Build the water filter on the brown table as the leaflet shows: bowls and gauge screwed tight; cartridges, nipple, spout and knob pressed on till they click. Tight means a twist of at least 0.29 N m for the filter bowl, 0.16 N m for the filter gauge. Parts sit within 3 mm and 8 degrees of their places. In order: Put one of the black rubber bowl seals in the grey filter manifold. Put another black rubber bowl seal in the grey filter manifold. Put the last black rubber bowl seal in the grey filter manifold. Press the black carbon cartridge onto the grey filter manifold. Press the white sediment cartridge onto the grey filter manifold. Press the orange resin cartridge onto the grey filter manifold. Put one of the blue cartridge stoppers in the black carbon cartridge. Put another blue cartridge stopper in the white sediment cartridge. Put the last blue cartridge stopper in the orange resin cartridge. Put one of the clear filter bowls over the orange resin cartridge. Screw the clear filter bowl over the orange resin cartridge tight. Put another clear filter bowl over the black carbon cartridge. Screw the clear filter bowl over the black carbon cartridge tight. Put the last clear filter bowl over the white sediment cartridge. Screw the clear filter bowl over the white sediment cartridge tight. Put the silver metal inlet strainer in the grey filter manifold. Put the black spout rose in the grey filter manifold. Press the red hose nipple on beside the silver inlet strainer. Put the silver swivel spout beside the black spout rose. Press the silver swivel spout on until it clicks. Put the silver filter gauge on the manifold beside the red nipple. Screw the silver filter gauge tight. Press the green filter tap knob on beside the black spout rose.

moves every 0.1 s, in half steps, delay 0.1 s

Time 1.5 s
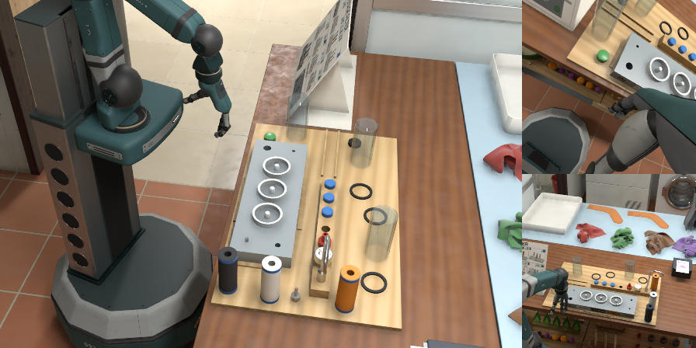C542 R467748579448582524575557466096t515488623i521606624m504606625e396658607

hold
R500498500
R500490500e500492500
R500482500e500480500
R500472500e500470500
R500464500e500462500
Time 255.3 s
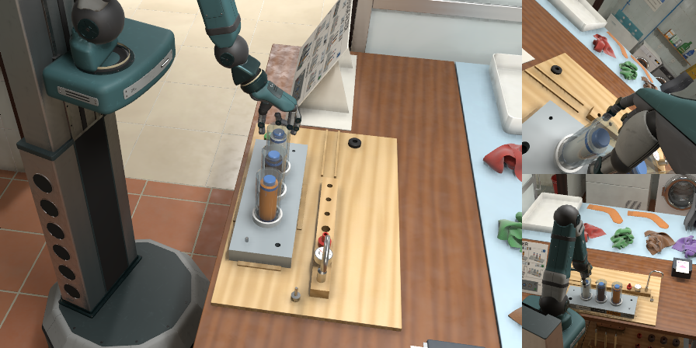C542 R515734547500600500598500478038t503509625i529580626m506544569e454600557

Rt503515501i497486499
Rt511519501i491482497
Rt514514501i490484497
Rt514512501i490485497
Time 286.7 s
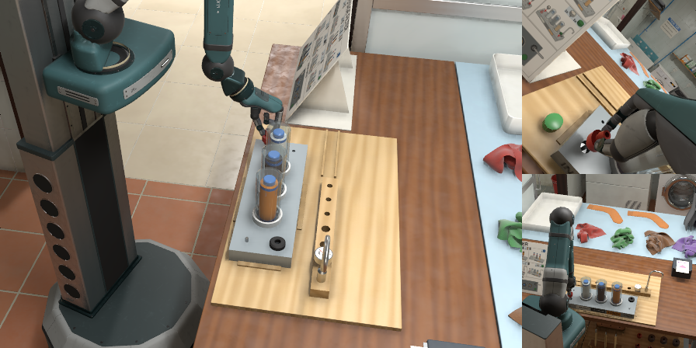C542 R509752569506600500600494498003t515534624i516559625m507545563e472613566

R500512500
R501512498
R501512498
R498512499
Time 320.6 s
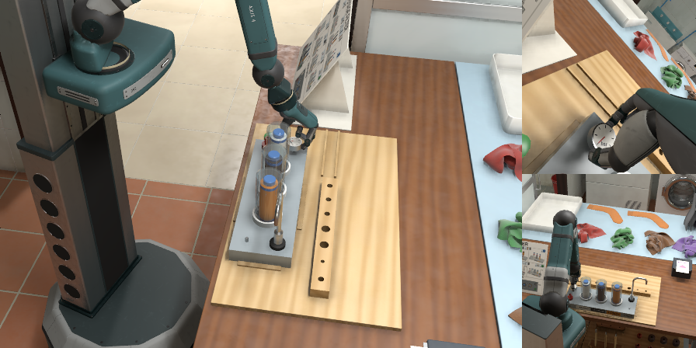C542 R528759566484599500599516496023t517519624i515568625m507546562e478620564

hold
R497508501
R499506502
R500504504
R498504503
R499504502
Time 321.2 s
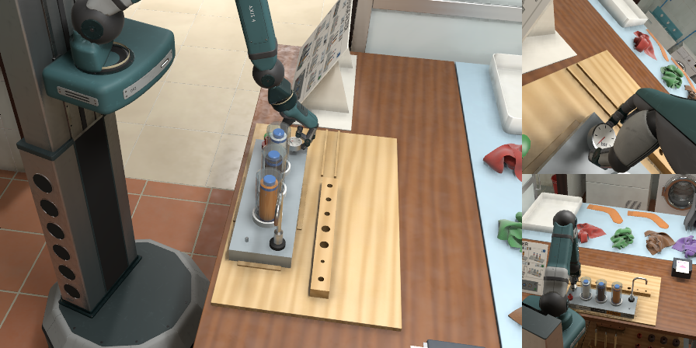C542 R528760566484599500599516496023t516519624i515567625m507546562e478620564

R498506499
hold
R497508501
R499506502
R502504504
R501504503t501528492
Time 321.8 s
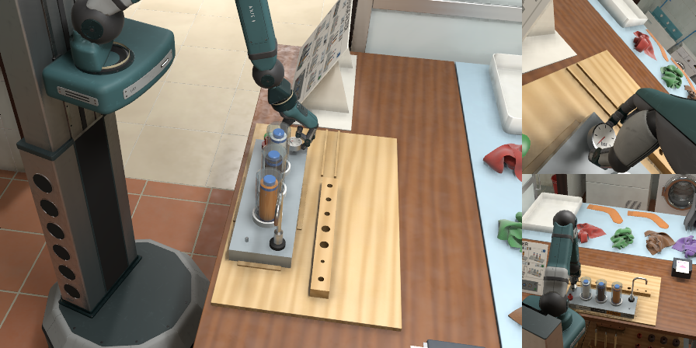C542 R528760566484599500599516496023t516519624i515567625m507546562e478620564

R500504500
hold
R498506499
hold
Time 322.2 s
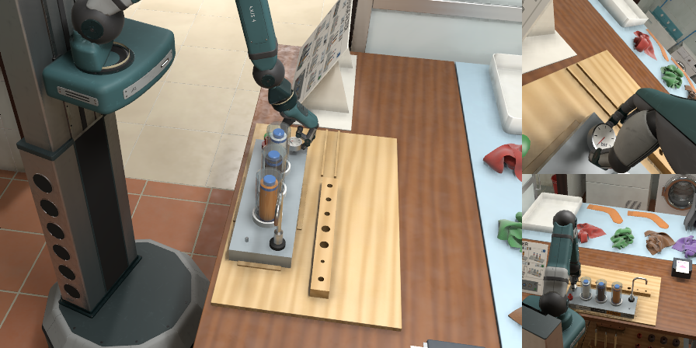C542 R528760566484599500599516496023t516518624i515567625m507546562e478620564

R501506503
R503504502
R505502503
hold
R504500500
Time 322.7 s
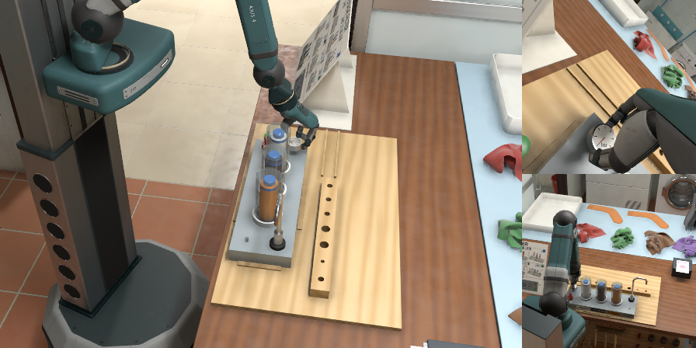C542 R528760566484599500599516496023t515518624i515567625m507546562e478620564

R503500499
R501502498
R501504498
R500506500
hold
R503504499
R505502499
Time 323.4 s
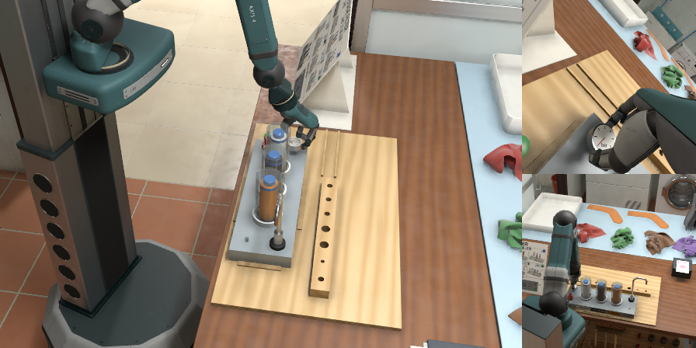C542 R528760566484599500599516496023t515518624i516566625m507546562e479620564

R501502498
hold
R500504500
R500506500
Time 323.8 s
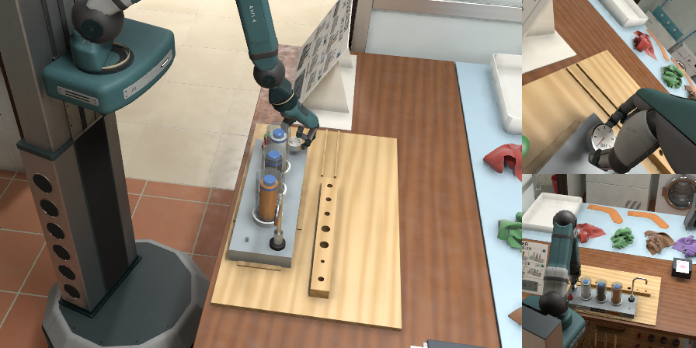C542 R528760566484599500599516496024t515517624i516566625m507546562e478620564

hold
R501506498
R502504497
R499502497
R498504499
hold
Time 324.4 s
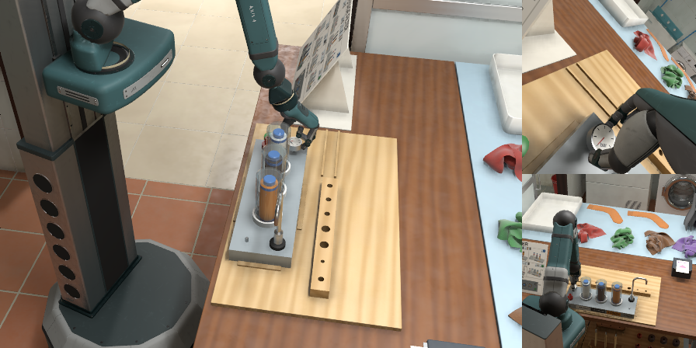C542 R528760566484599500599516496024t516517624i516566625m507546562e478620564

R498506499t503530492
hold
R499504497
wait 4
R498506499
hold
R498504496
R496502495
R496502495
R495500497
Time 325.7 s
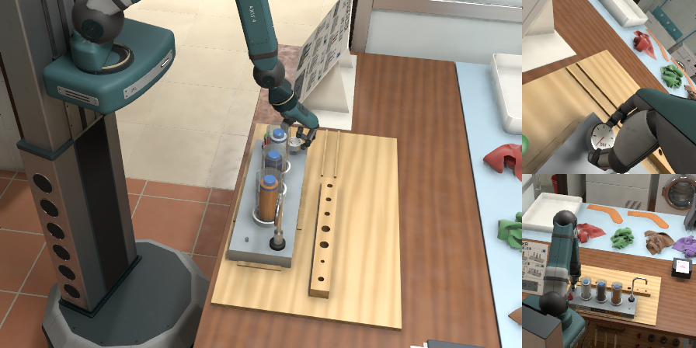C542 R528760565484599500599516496023t517518624i516566625m507546562e478620564

R497500498
R498504499
R498506499
R498506499
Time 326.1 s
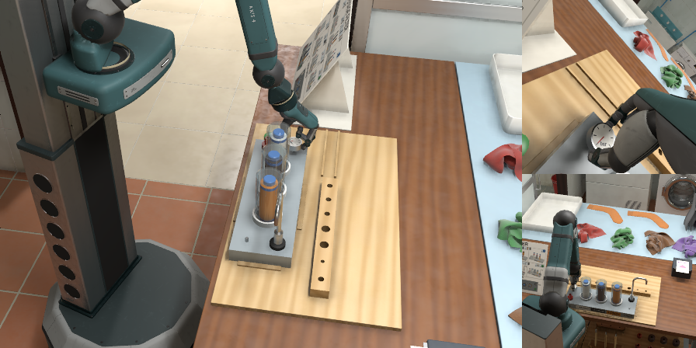C542 R528760565484599500599516496023t517518624i516567625m507546562e478620564

R498508499
R496506500
R494504499
R492504498t501529492
R491502499
R495500501
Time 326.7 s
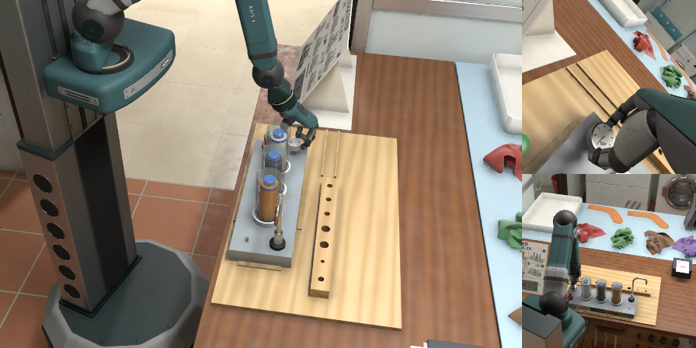C542 R528760565484599500599516496023t517519624i516568625m507546562e478620564

R497502501
R497506501t501527493i504473490
hold
R497506501
R497508501
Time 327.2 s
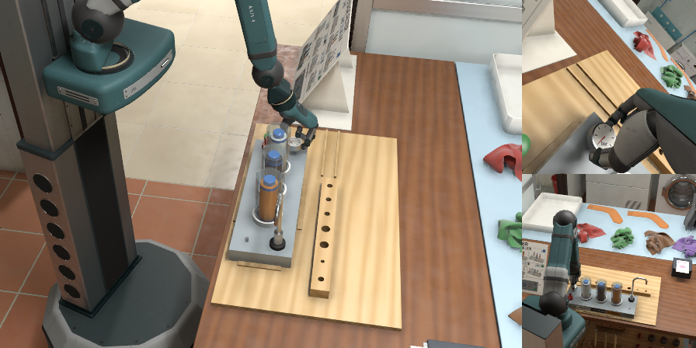C542 R528760566484599500599516496023t516519624i516568625m507546562e478620564

R495504501
R494504503
R494504506
R494500506
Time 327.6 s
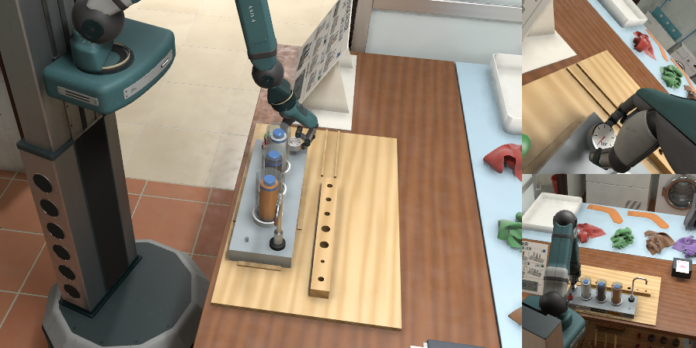C542 R528760566484599500599516496023t515519624i517568625m507546562e478620564

R496502502
R497504501t505527493
R497506501
hold
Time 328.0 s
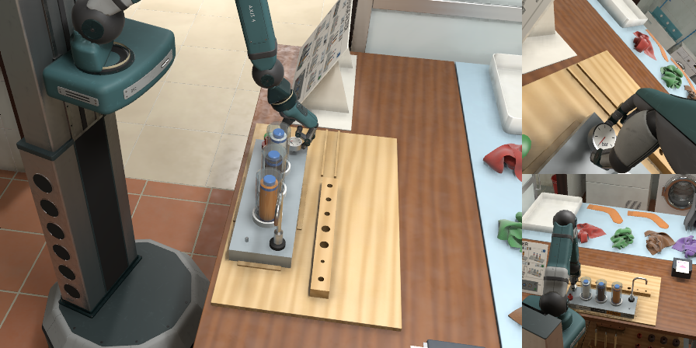C542 R528759566484599500599516496023t514519624i517568625m507546562e478620564

R497508501
R497506501
R498504503
R499504506
R499502506
R500500504t507528493
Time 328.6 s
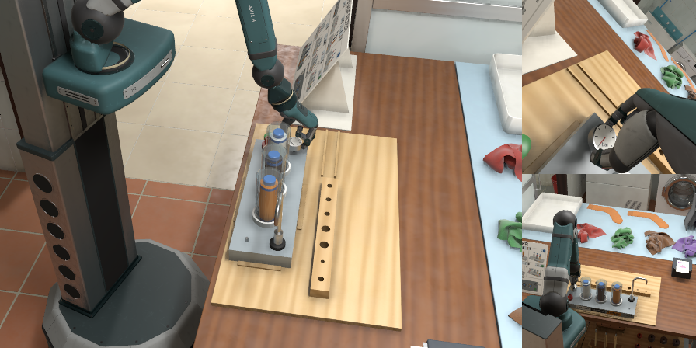C542 R528760566484599501599516496023t513519624i516568625m507546562e478620564

R500502500
R500504500
hold
R500506500
hold
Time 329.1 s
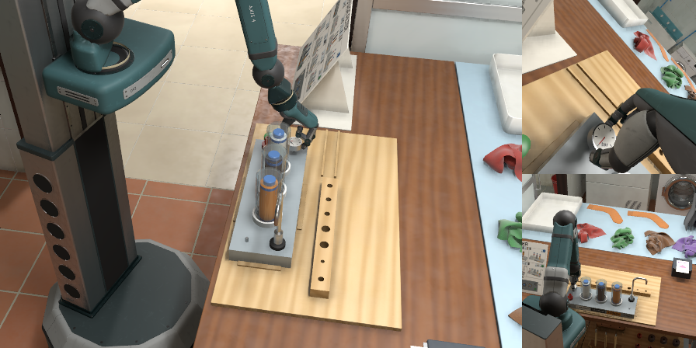C542 R528760566484599500599516496023t515519624i517567625m507546562e478620564

R501504503
R502502501
R501504498
hold
hold
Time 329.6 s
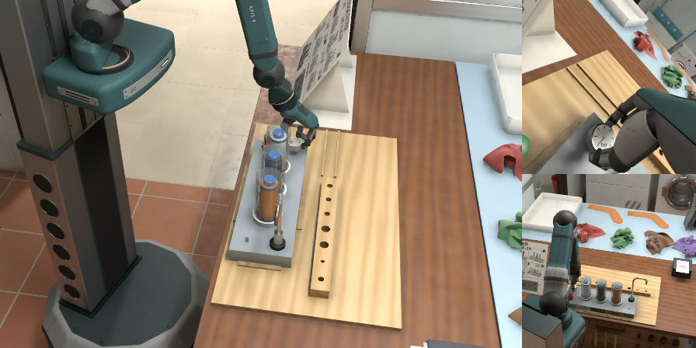C542 R528760566484599500599516496023t515518624i517567625m507546562e478620564

hold
R500502500
R500500500
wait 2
Rt501509499i501492498m500500501
Rt500496500i500504500m500500502
Rt498496500i502505500m500500503
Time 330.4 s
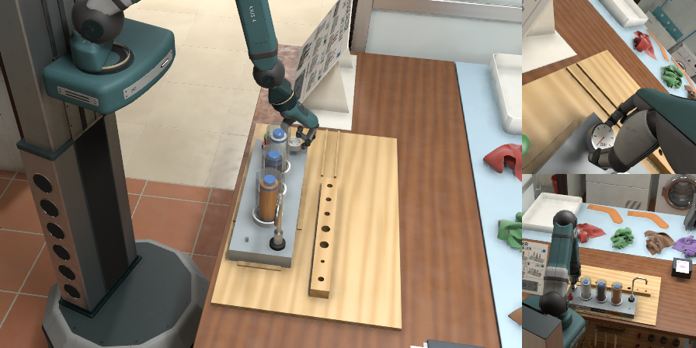C542 R528759566484599500599516496024t516518624i517567625m507546563e478620564

R500500500t493498500i507503500
Rt486502500i513498500m500500502
Rt484506500i515494500m500500502
Rt488507500i510493500
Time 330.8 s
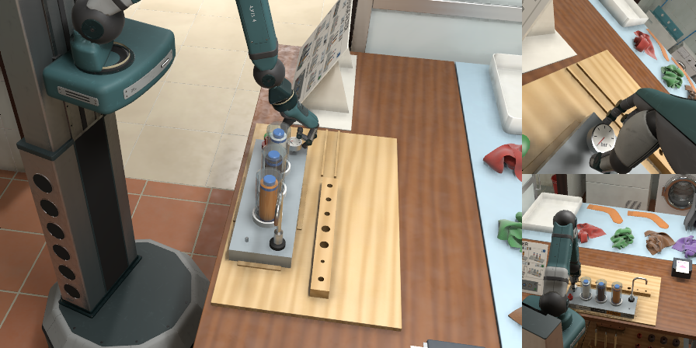C542 R528760566484599500599516496028t509515625i524571625m507545566e478620564

Rt498511500i502490499m500500502
Rt507515500i494485497
Rt512518498i491483495
Rt514512499i491485495
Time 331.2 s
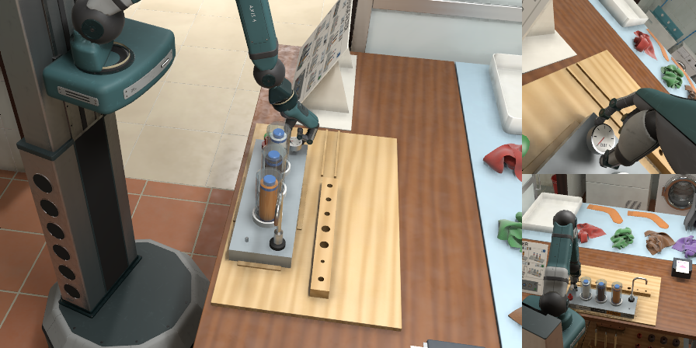C542 R528760566484599500599516496015t499524625i533562625m507545568e478620564

Ri491486495
Rt514512498i490486494
Rt514513498m500500501
Rt515514497i491486494
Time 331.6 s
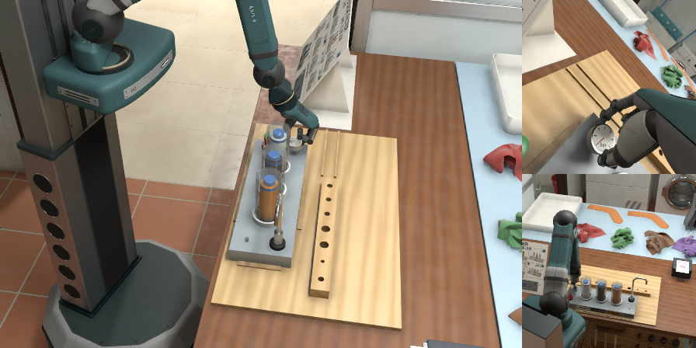C542 R528760566484599500599516496017t502522625i530563625m507545568e478620564

Rt516516496i492486494
Rt515517496i492485494
Rt514518496i494484495
hold
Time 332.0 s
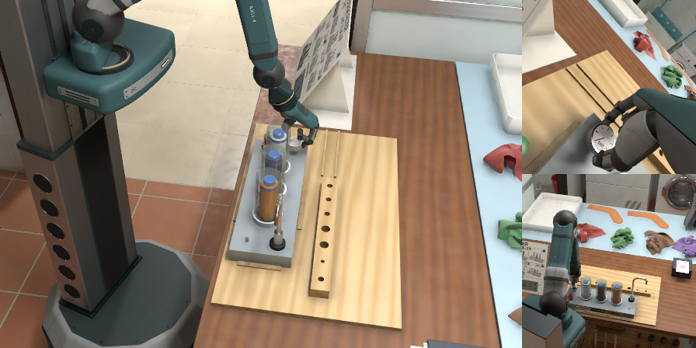C542 R528760566484599500599516496023t510518625i521566625m507545569e478620564

Rt505500499i497502500
Rt503497499i499504500
Rt501496500i499505500
Rt496498500i505503500
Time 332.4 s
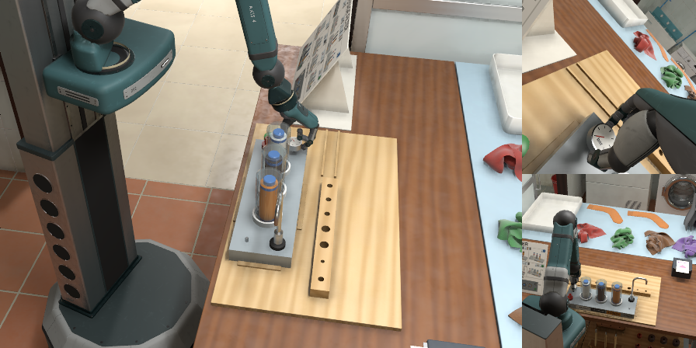C542 R528760566484599500599516496026t517516624i515569625m507545569e478620564

Rt488501500i512500500
Rt482505500i517495500
Rt484507500i515493500
Rt493509500i507491499
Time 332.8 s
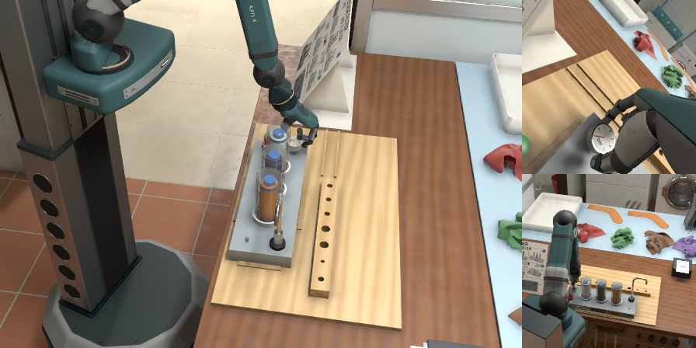C542 R528760566484599500599516496028t506515624i527570625m507545569e478620564

Rt503514500i497487498
Rt510518499i491483496
Rt514513499i491485495
Ri491486495
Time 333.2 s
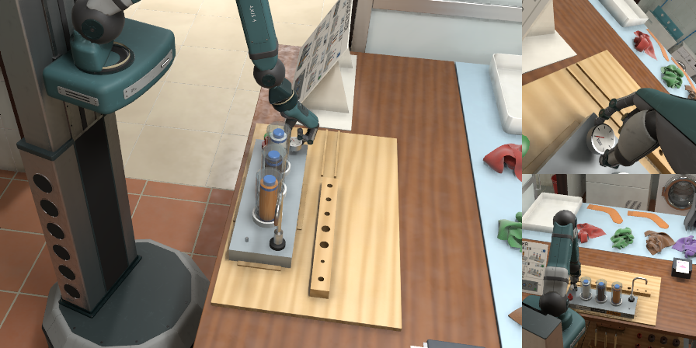C542 R528759566484599500599516496015t500524625i533562625m507545569e478620564

Rt514512499i490486495
Rt514513498i490486494
Rt515514497i491486494
Rt515515497i492486494
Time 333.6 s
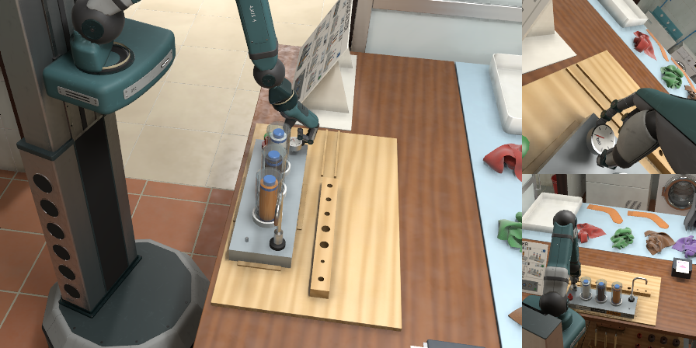C542 R528759566484599500599516496018t504521625i529563625m507545569e478620564

Rt514517496i492485494
Rt513518496
Rt512519496i496484495
Rt506501499i496501500
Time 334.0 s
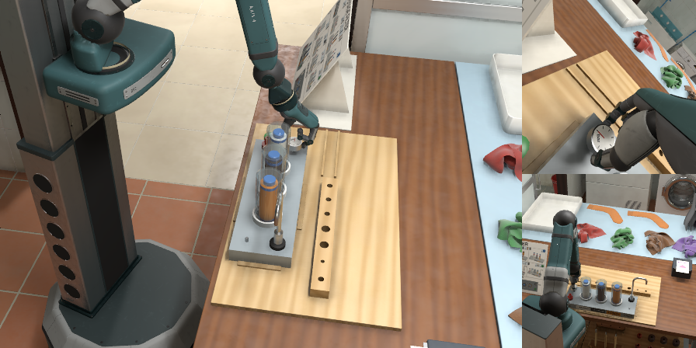C542 R528760566484599500599516496023t512517625i519566625m507545569e478620564

Rt504498499i497503500
Rt502497499i498505500
Rt498498500i502503500
Rt490499500i509501500
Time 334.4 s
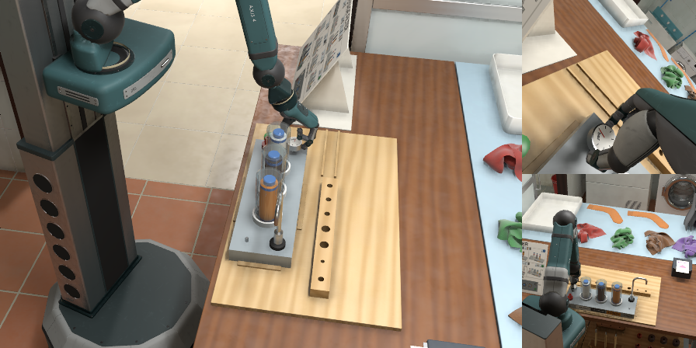C542 R528760566484599500599516496028t518515624i515570625m507545569e478620564

Rt484503500i516497500
Rt482507500i517494500
Rt489509500i510492499
Rt499512500i500489498
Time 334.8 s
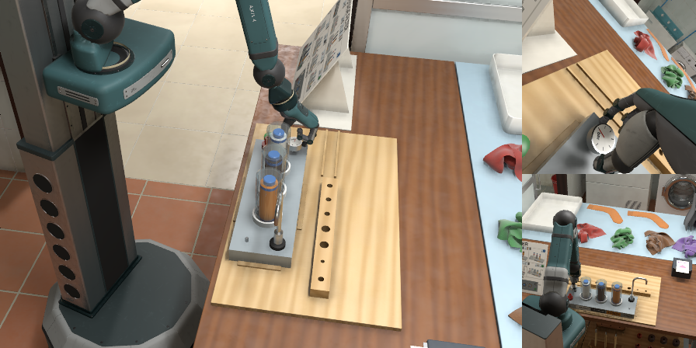C542 R528760566484599500599516496024t500518624i533567625m507545569e478620564

Rt508516499i493485496
Rt511517498i490483495
Rt513512500i491485496
Rt514511499i491486495
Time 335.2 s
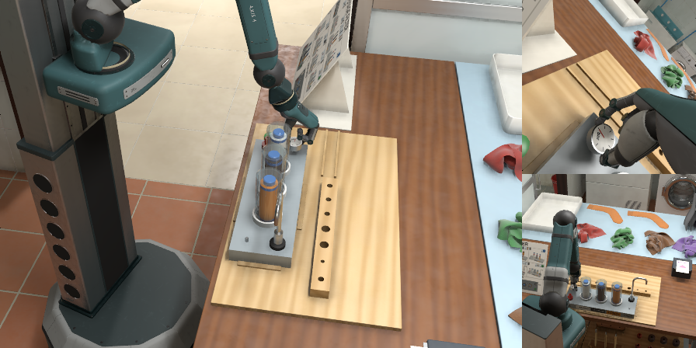C542 R528760566484599500599516496014t500525624i533562625m507545569e478620564

Rt515512499i491486495
Rt515513497i491486494
Rt515515497i491486494
Rt516516496i492486494
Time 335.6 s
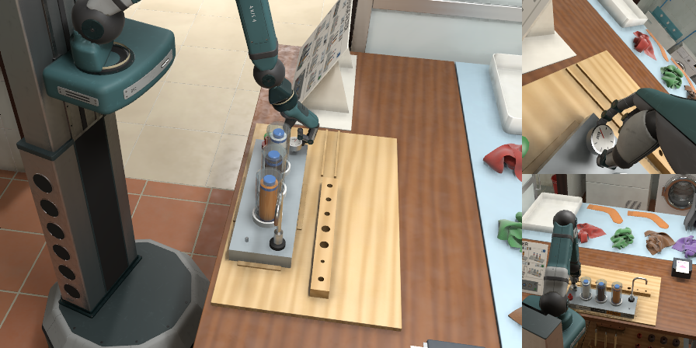C542 R528759566484599500599516496019t504521625i528564625m507545569e478620564

Rt515517496i493485494
Rt513519496i495484495
Rt511520496
Rt504500499i497502500
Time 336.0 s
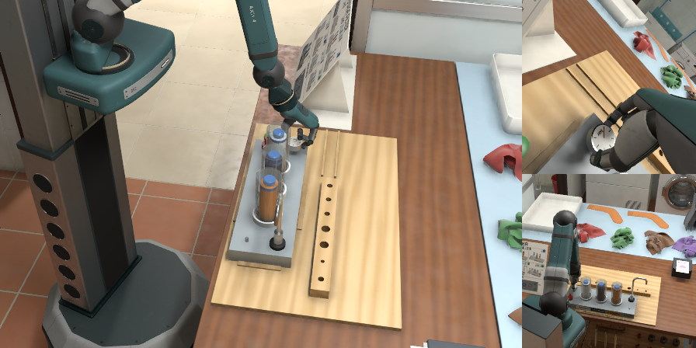C542 R528760566484599500599516496023t514517625i517566625m507545569e478620564

Rt502497499i499505500
Rt501496499i501505500
Rt495498500i507503500
Rt487501500i514499500
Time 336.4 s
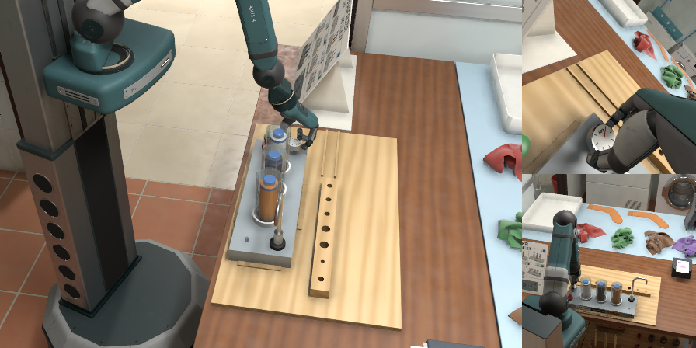C542 R528760566484599500599516496029t517514624i515571625m507545569e478620564

Rt482506500i517495500
Rt485508500i513493500
Rt495510500i505490499
Rt505515500i496486497
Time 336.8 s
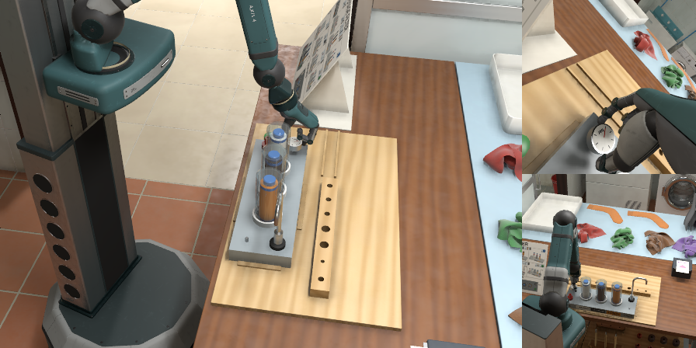C542 R528760566484599500599516496023t500518624i533567625m507545569e478620564

Rt511518499i491483496
Rt513512500
Rt513512499i490486495
Rt514512498
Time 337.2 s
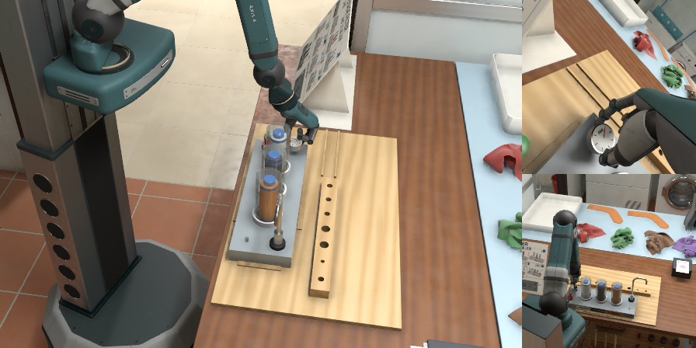C542 R528759566484599500599516496015t501524625i533562625m507545569e478620564

Rt514513498i490486494
Rt515514497i491486494
Rt515516497i491486494
Rt515517496i493485494
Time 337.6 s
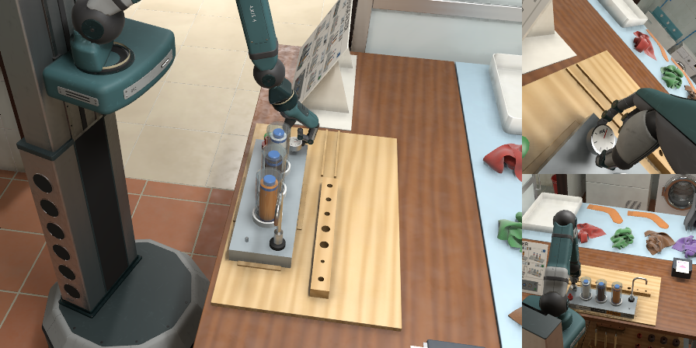C542 R528759566484599500599516496020t505520625i527564625m507545569e478620564

Rt513518496i494484495
Rt511520496i496484495
Rt505501499i495501500
Rt503498499i498504500
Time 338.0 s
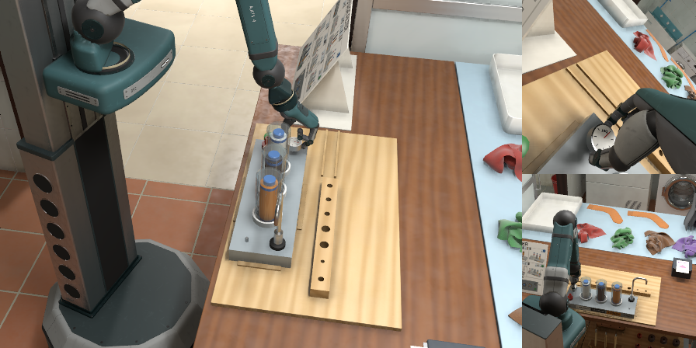C542 R528760566484599500599516496024t515517625i517566625m507545569e478620564

Rt502497499i500505500
R501500498t497498500i504503500
Rt489500500i511500500
Rt483504500i517496500
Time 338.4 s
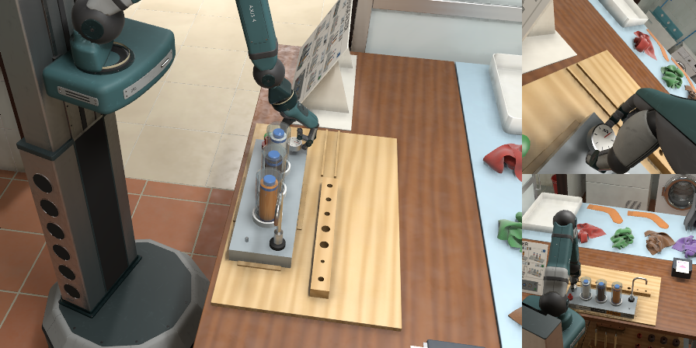C542 R528760566484599500599516496029t516514624i517571625m507545569e478620564

Rt483507500i516494500
Rt491509500i508492499
Rt501513500i498488498
Rt509517499i492484496
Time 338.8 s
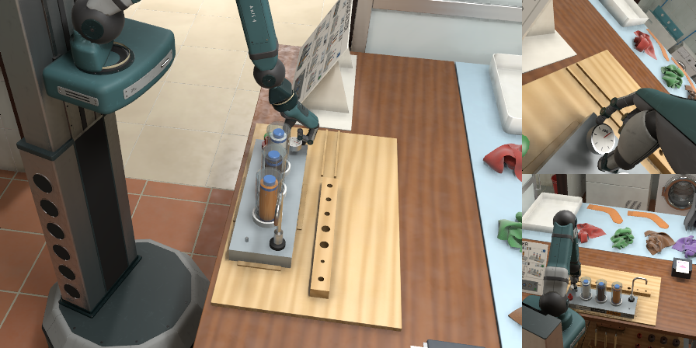C542 R528760566484599500599516496021t499520624i534565625m507545569e478620564

Rt511517498i491483495
Rt514512499i492486495
Ri491486495
Rt515512498i490486494
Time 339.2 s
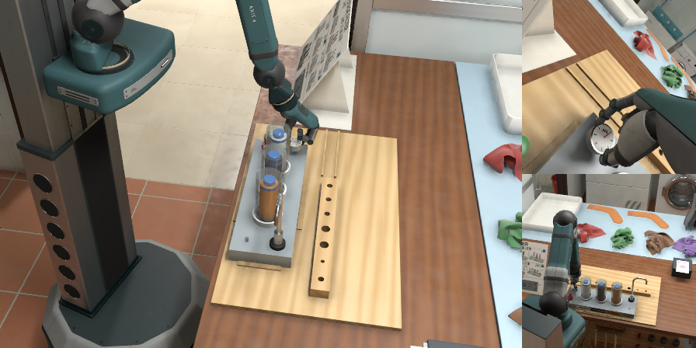C542 R528760565484599500599516496014t500525624i533562625m507545569e478620564

Rt515513497i490486494
Rt516514497i491486494
Rt516516496i492486494
Rt515517496i493485494
